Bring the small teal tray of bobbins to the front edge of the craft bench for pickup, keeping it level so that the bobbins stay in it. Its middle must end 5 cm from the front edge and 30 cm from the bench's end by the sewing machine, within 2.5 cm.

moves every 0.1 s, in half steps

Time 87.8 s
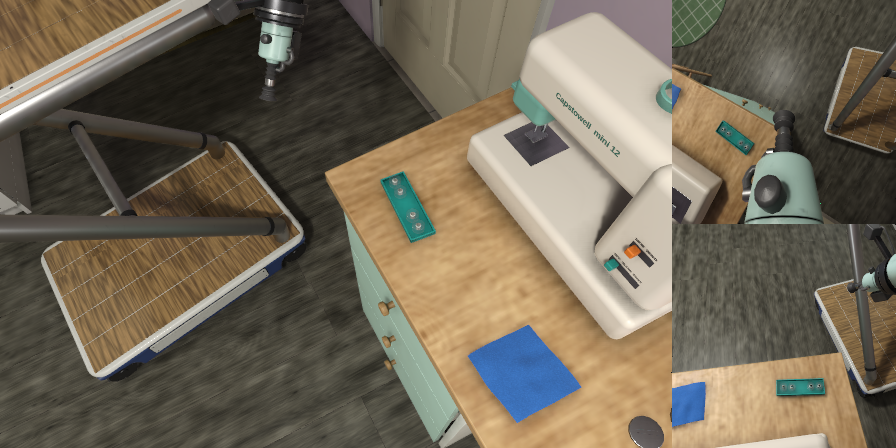C560 R466617368471577444410499544040e485517466

R497498500
R508500496501500496500
R526506491498500489500
R545512485497498480500
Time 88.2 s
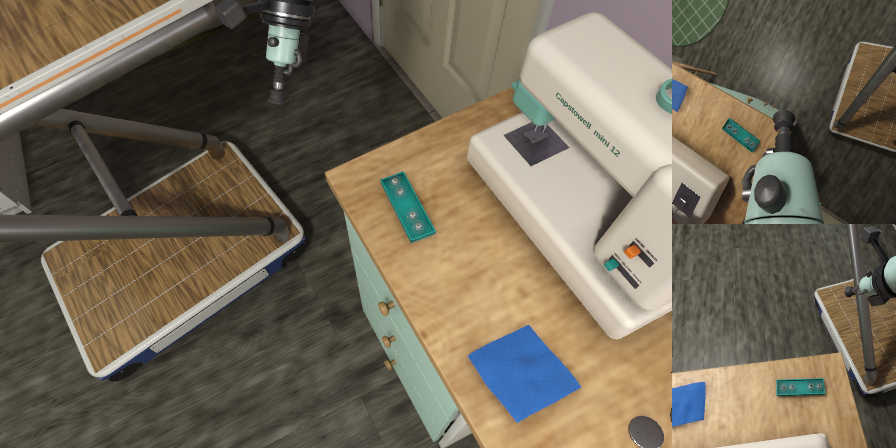C560 R470619367476578443410504544040e485517465

R560518481498498472500
R572524478497498466500
R581532476497496463500
R583538476497496463500
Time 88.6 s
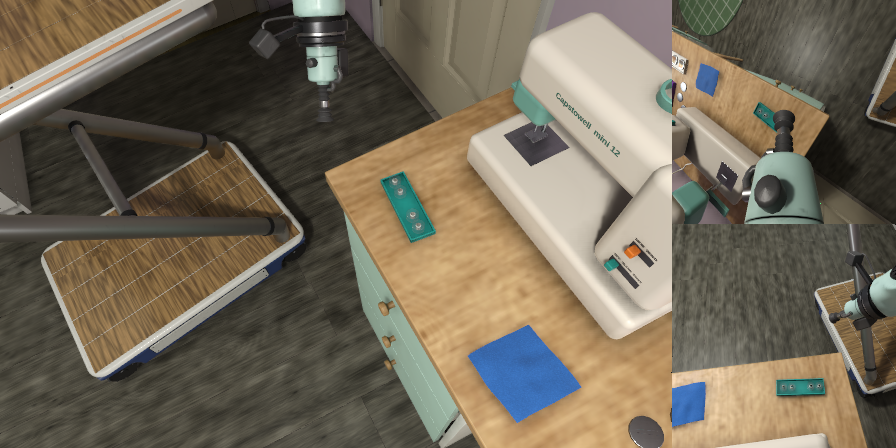C560 R487625361497581441413528542040e487520460

R579542475497498463500
R576550476497496463500
R572556478497496463500
R565564480497498463500
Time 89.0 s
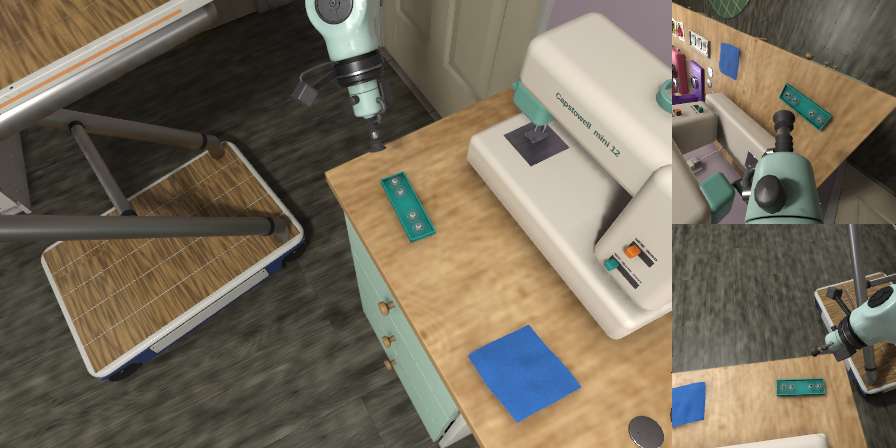C560 R504637356520577439424551539040e493532455

R559572483497496463500
R545572485497496463500e521584471
R530570492495496465500e514580473
R516558494496498470500e511570478
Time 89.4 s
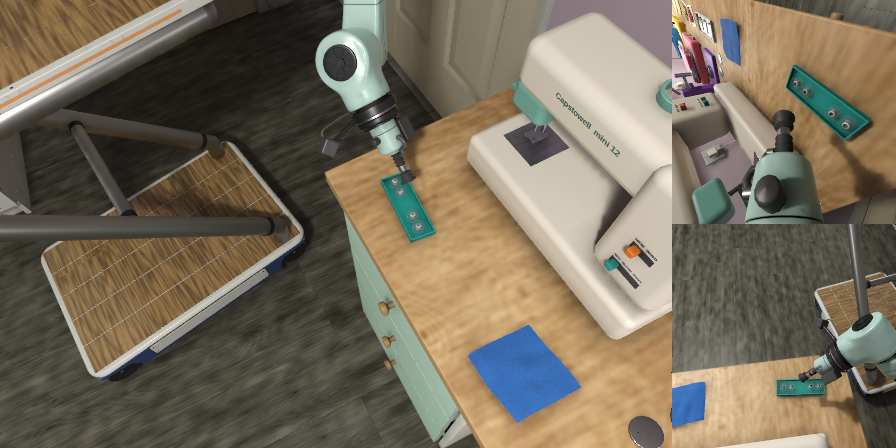C560 R514654353540567437439570536040e497550449

R510546497499498477500
R501528498499498487500
R497510500499500494500
hold
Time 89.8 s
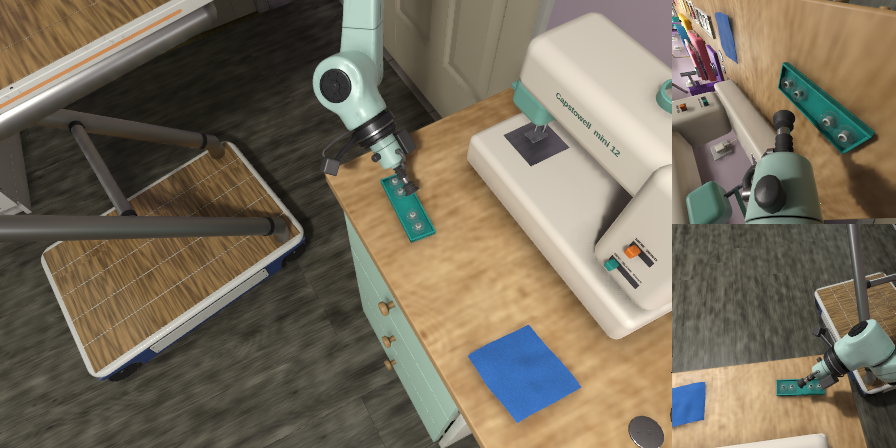C560 R515659353546563437445576535040e498559447

hold
hold
hold
R497494500
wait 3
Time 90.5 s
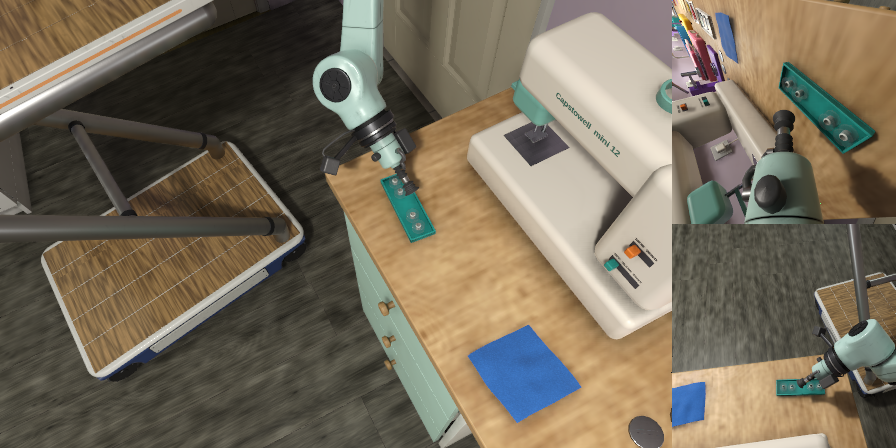C560 R515659353546563437445576535040e498558447

R490502500
R486508500
R487516501
R490520500
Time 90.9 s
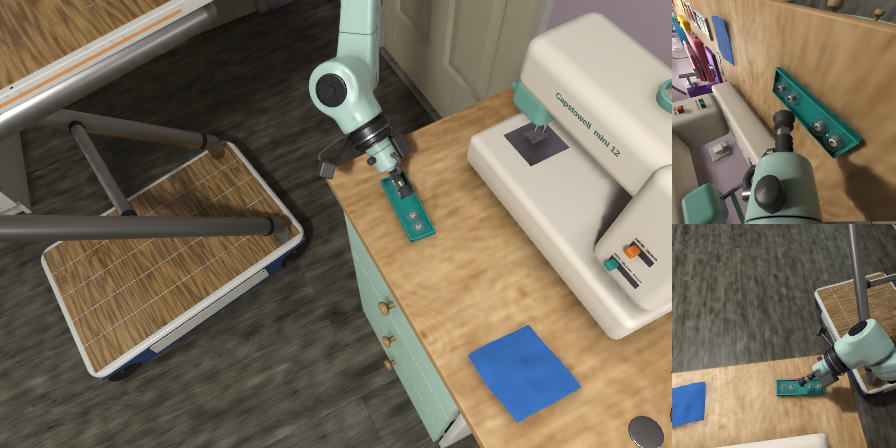C560 R513662353546563437445576535040e498561446

R493522500
R494520501
R497516500
R499512502
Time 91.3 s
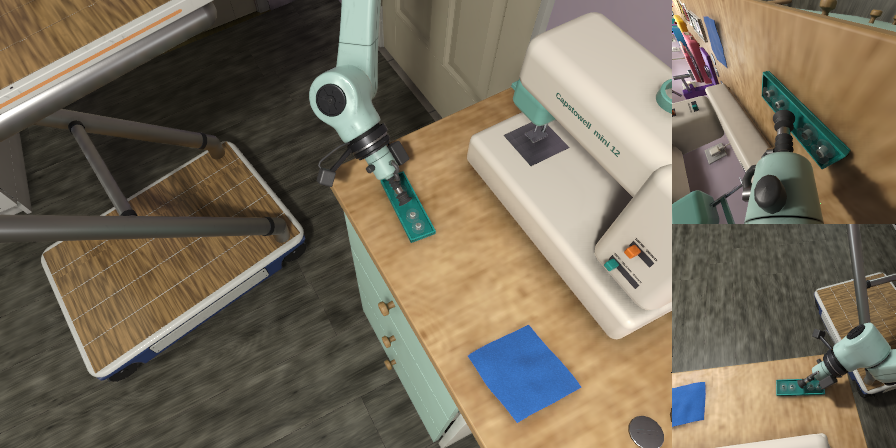C560 R512666353546563437445576535040e498565446

R497508500
R497504500
hold
R499498502
hold
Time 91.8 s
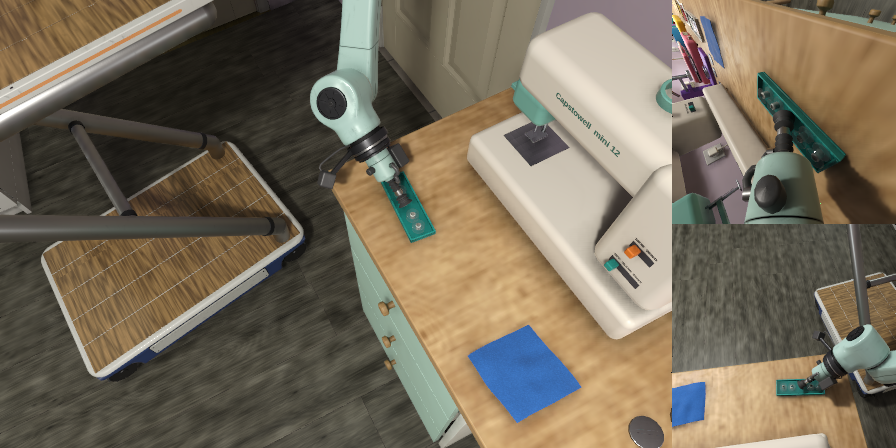C560 R512668353546563437445576535040e498567446

hold
R497500500
R497504500
hold
hold
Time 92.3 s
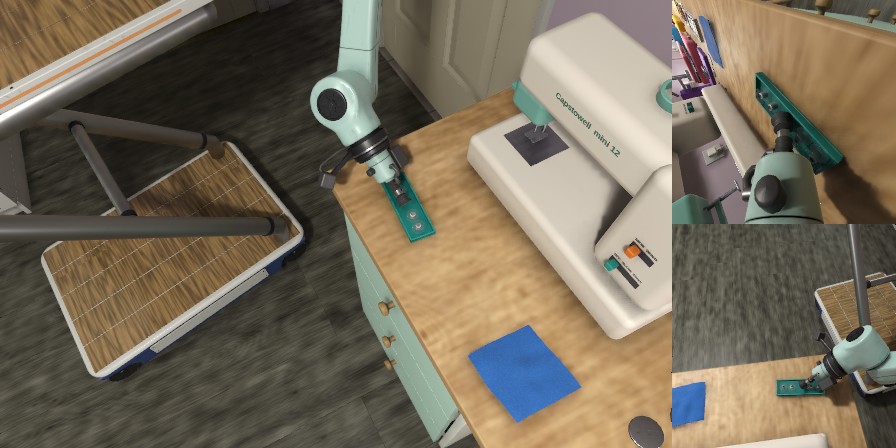C560 R512668353546563437445576535040e498568446

hold
R501500488
R504500473498498499500
R507500456500496497500
R512500442500496497500
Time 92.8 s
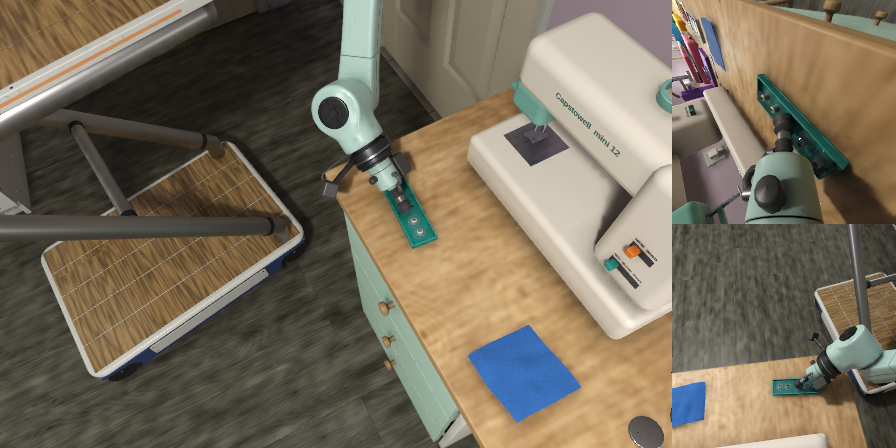C560 R513668349547562437445576534040e498569441

R515500430499498494500
R517500424499496494500
R518500419498496496500
R518500419498496496500
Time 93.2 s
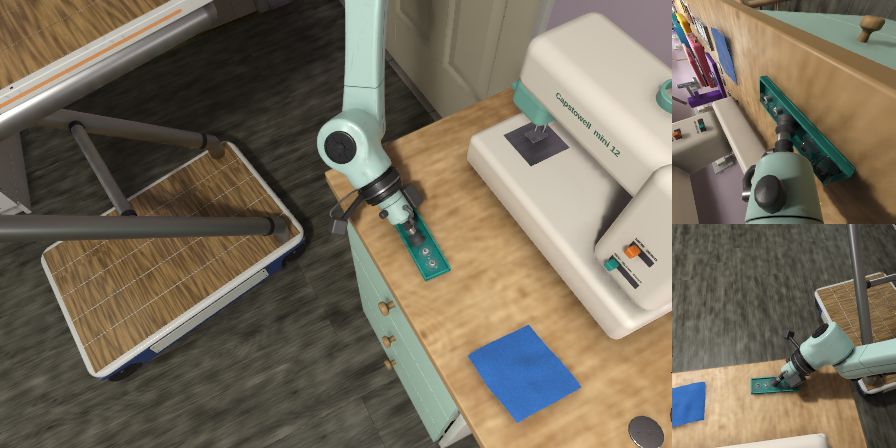C560 R517668332551560438447578533040e496571428

R516500426499496494500
R513500430499496494500
R510500441498496496500
R509500453498498496500
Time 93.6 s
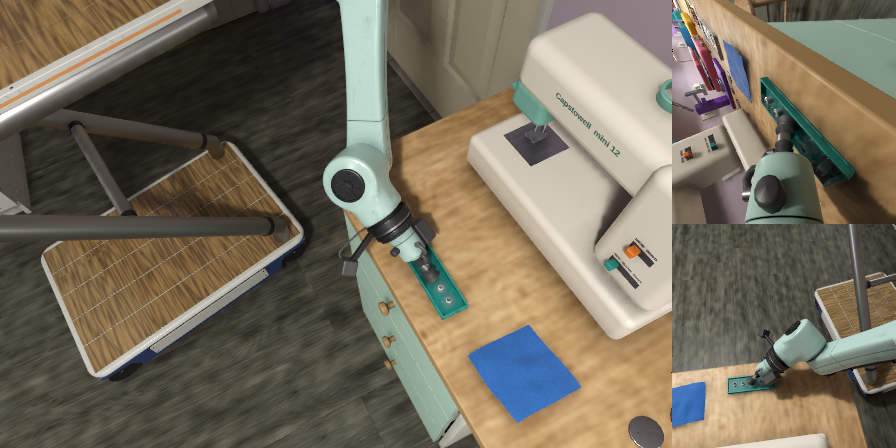C560 R521668318554559439448580531040e492575415

R507500466
R503500475
R499500487498498499500
hold
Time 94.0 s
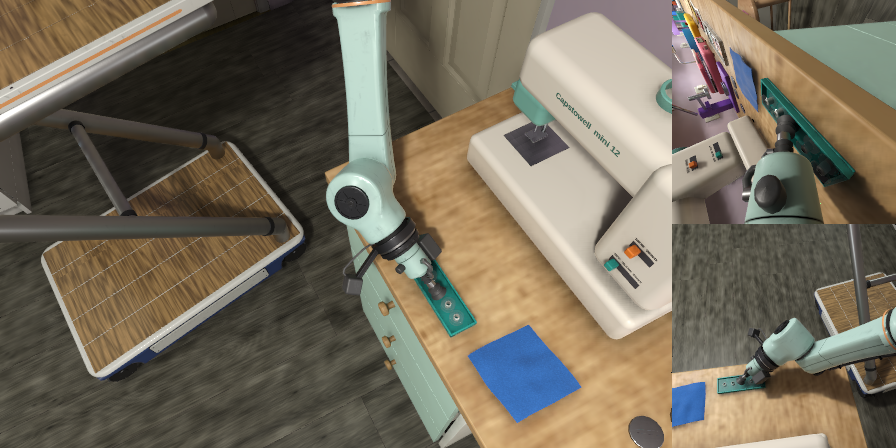C560 R522668312555558439449580530040e490576411

R498502499
hold
R498500499
R496490499
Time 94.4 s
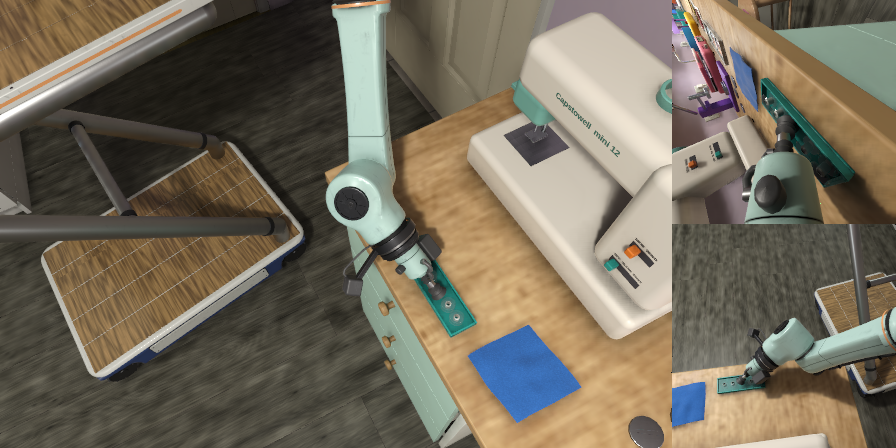C560 R522668312555557440449581530040e490576411

R494476501e501476496
R494460505
R489444512
R481438521
